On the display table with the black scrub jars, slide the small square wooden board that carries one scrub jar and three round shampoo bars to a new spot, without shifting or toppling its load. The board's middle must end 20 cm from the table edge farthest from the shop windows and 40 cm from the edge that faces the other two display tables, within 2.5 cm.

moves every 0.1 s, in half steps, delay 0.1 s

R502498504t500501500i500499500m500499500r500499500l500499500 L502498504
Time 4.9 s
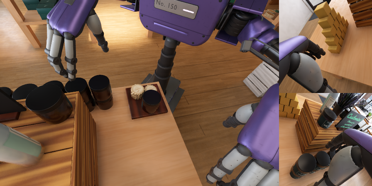C553 R451589357500600500448500415168t526482716i537682718m507683719r478684713l451681680e387546472 L571605277501600500552500585168t526519716i537317718m507317719r478316713l451319680e693592328

R511498508500502500500t500509501i500491501m500491500r500491500l500494504
R522498518500506500500t500512501i500486501m500488500r500488500l500492504
R545500534500512500500t500515501i500487500m500488500r500488500
R570500549500518500500t500513500i500489500m500488500r500488500e528462475
R583506558501520502500t500512500i500488500m500488500r500488500l500499501e541420483
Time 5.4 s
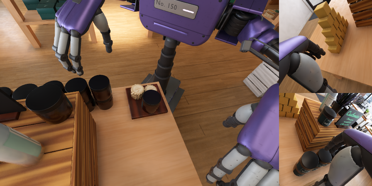C553 R457590362501600499442500419145t526497718i537666719m507670719r478670713l451673684e388545471 L570605277501600500552500585168t526519716i537317718m507317719r478316713l451319680e693592328

R587506561502520504500t500512500i500488500m500488500r500488500l500498501e553394490
R585512561503520501500t500506500i500495500m500488500r500489500l500496502e559404485
R580518561504520500500t500505500i500495500m500495500r500495500l500494503e562416481
R578526560506520499500t500499500i500499500m500501500r500496500e567420479
R578532560506520499500t500505500i500496500m500501500l501489504e568436472
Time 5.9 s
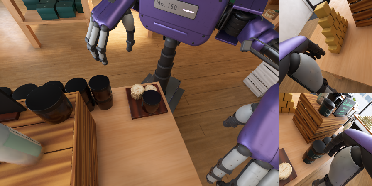C553 R479595377499600498426498433117t526511718i537653719m507653719r478654713l451668687e402519469 L570605277501600500552499585168t526519716i537317718m507317719r478316713l451319680e693592327

R575540559504520500500t500502500i500499500m500497500l500497501e566460462
R570550558504520500500t500505500i500497500m500497500l500494502e571460464 L501498502
R563560552504522498500t500499500i501500500m500498500e566476457
R558564548505522497500t500499500i500501500m500499500e556502445
R549574543506520499500i500501500
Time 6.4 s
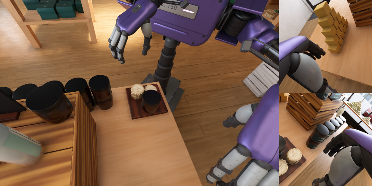C553 R497608392499600497413498451112t527513718i537651719m507652719r478652713l453653692e423502462 L571605277501600500552499585168t526519716i537317718m507317719r478316713l451319680e693592327

R543584535504520500500l499503499
R537592527504520498500
R531594518504520498500
R524592504504520498500
R523590487504520498500
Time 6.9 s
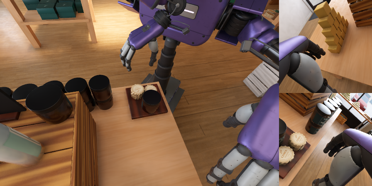C553 R506633399498600499405498470113t526512718i537651719m507651719r478652713l453652692e439508444 L571605277501600500552500585168t526519716i537317718m507317719r478316713l451319680e693592327

R520574473502518499500e512582441
R517552461501514497500e490602447
R513528463499508498500e475596461
R507512472e474572477
R506502484e476542492
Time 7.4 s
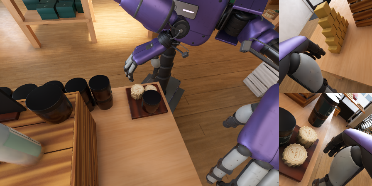C553 R510648390498600501401499484113t526512718i537651719m507651719r478652713l453652692e445531427 L570605277501600500552500585168t526519716i537317718m507317719r478316713l451319680e693592328

hold
hold
hold
hold
hold
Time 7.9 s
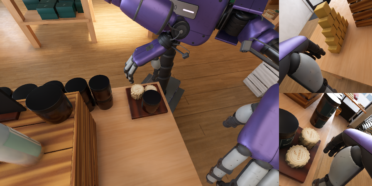C553 R511648389499600500401499483113t526512718i537651719m507651719r478652713l453652692e444532427 L571605277501600500552500585168t526519716i537317718m507317719r478316713l451319680e693592328

hold
R503496505
hold
hold
hold
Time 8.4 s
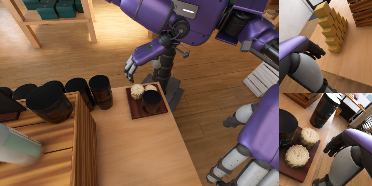C553 R511648389499600500401499483113t526512718i537651719m507651719r478652713l453652692e444532427 L571605277501600500552500585168t526519716i537317718m507317719r478316713l451319680e693592328

R502504486e480542492
R501510471e473572484
R501512469502500499500e478566486
R500506471e480552492
R501500475e481550493
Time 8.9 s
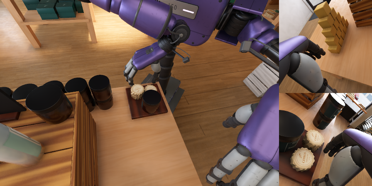C553 R511650383499600502401500483113t526512718i537651719m507651719r478652713l453652692e442541425 L570606277501600500552500585168t526519716i537317718m507317719r478316713l451319680e693592328

R500500473e484542494
R499500461
R500498449
R499500438t503501500
R498498430t504501500
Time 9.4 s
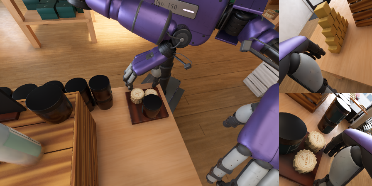C553 R511650373499600502401500483113t524512717i536651719m507651719r478652713l453652692e442547423 L571605277501600500552500585168t526519716i537317718m507317719r478316713l451319680e693592328

R499498428i501501500e501546488
R499498429t505501501e498556487
R498502430493502499500e510534489
R497500428
R499500429t505502500
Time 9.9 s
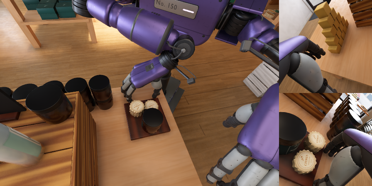C553 R510650353500600503401500483114t525511718i537651719m507651719r478652713l453652692e446554419 L570605277501600500552500585168t526519716i537317718m507317719r478316713l451319680e693592328

R499498429t504500500i501500500
R498498432t502503500i500498500m500499500
R498498430t501506500i500497500m500498500
R497498428t501505500e526540485 Le481508493
R499498429i500499500e525548483
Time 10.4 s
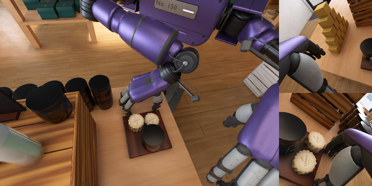C553 R509650333500600504401500483110t525514718i536649719m507650719r478652713l453652692e455556416 L571605277501600500552500585168t526519716i537317718m507317719r478316713l451319680e693592327

R498500432t502501500m500501500e532534484
R500500436i501501500e537522489
R500500445t503500500e533516491
R499500456t503499500
R500500471i500502500
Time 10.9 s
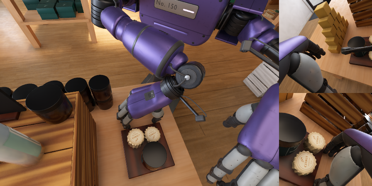C553 R508650316500600504401501484109t523515717i537649719m507651719r478652713l453652692e465562412 L571605277501600500552500585168t526519716i537317718m507317719r478316713l451319680e693592328

R500500482
hold
R502498499
Rt503500500
hold
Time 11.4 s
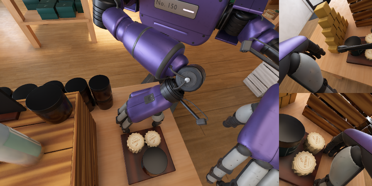C553 R508650312500600501401500483111t523514717i536650719m507651719r478652713l453652692e467562412 L571605277501600500552500585168t526519716i537317718m507317719r478316713l451319680e693592328

Rt503499500m500501500r500501500l499506498
R505496511500498500500t503492502i501509502m500508501r500508501l499511496
R507494523500492500500t504485502i501522501m500522501r500516500l500514495
R512482539500486500500t502473499i500523500m500528500r500523500l499521491
R515468550500480500500t501477497m500522499r500517499
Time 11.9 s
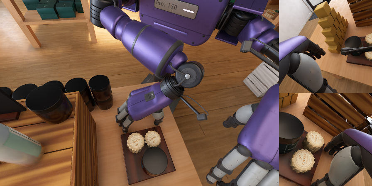C553 R509649315500600500402500479140t526501719i537667721m507667721r478665713l453661689e464561412 L571605277500600500552500585168t526519716i537317718m507317719r478316713l451319680e693592328

R520450550502476499500i500508499r500513499l499511495e460474515
R520438546504474500500i500507498r500508500l498510495e468466516
R520428537506472499500t500498500l498511495e474464515
R519426526506474499500r500502500e476468516
R515442517504480500500e485478511
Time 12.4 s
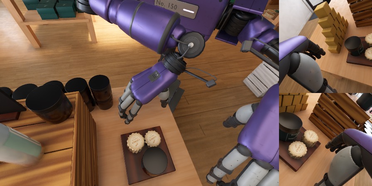C553 R513634326499600498411498455168t527481716i537681719m507683720r478684713l451678681e452550418 L571605277500600500552500585168t526519716i537317718m507317719r478316713l451319680e693592328

R510464511504488498500
R505484506504494498500
R502494504l500499501
hold
Rl500500501
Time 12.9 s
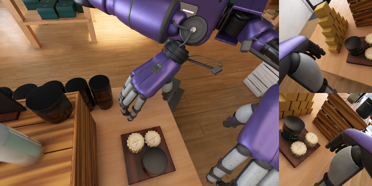C553 R515628328500600500415500447168t527481716i537681719m507683719r478684713l451681680e450545420 L570605277501600500552500585168t526519716i537317718m507317719r478316713l451319680e693592327

hold
hold
hold
hold
hold
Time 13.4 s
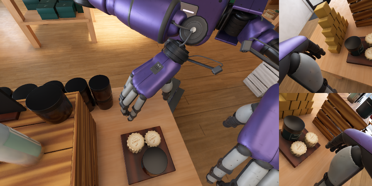C553 R515628328500600500415500448168t527481716i537681719m507683719r478684713l451680680e450545420 L571605277501600500552500585168t526519716i537317718m507317719r478316713l451319680e693592327

hold
hold
hold
hold
hold
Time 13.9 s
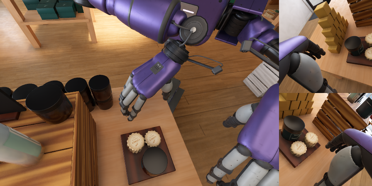C553 R515628328500600500415500448168t527481716i537681719m507683719r478684713l451680680e450545420 L571605277501600500552500585168t526519716i537317718m507317719r478316713l451319680e693592327

hold
hold
hold
hold
hold
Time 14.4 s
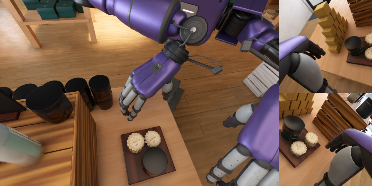C553 R515628328500600500415500448168t527481716i537681719m507683719r478684713l451680680e450545420 L571605277501600500552500585168t526519716i537317718m507317719r478316713l451319680e693592327

hold
hold
hold
hold
hold
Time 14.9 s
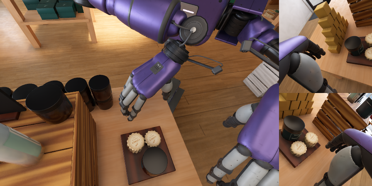C553 R515628328500600500415500448168t527481716i537681719m507683719r478684713l451680680e450545420 L571605277501600500552500585168t526519716i537317718m507317719r478316713l451319680e693592327

hold
hold
hold
hold
hold
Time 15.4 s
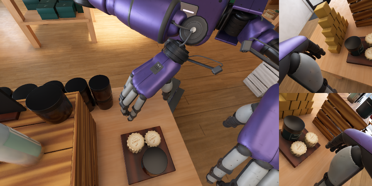C553 R515628328500600500415500448168t527481716i537681719m507683719r478684713l451680680e450545420 L571605277501600500552500585168t526519716i537317718m507317719r478316713l451319680e693592327

hold
hold
hold
hold
hold
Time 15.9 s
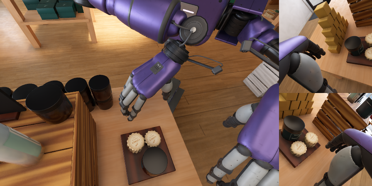C553 R515628328500600500415500448168t527481716i537681719m507683719r478684713l451680680e450545420 L571605277501600500552500585168t526519716i537317718m507317719r478316713l451319680e693592327

hold
hold
hold
hold
hold
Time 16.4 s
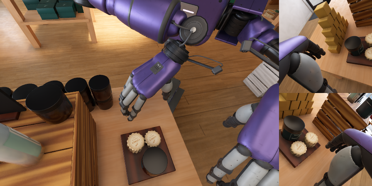C553 R515628328500600500415500448168t527481716i537681719m507683719r478684713l451680680e450545420 L571605277501600500552500585168t526519716i537317718m507317719r478316713l451319680e693592327

hold
hold
hold
hold
hold
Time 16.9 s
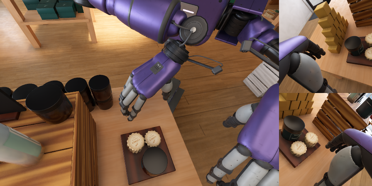C553 R515628328500600500415500448168t527481716i537681719m507683719r478684713l451680680e450545420 L571605277501600500552500585168t526519716i537317718m507317719r478316713l451319680e693592327

done
